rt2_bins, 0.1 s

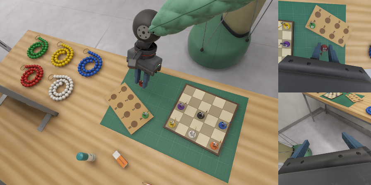R 654 -40 144, -12 85 -52, 98 19 9, 110. L 837 558 82, 36 23 -90, 53 -85 0, 24. Camera 847 858 607, 2 -45 -89, -92 34 -19

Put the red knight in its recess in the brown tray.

0 128 128 128 128 128 128 0 142 120 127 128 129 124 203
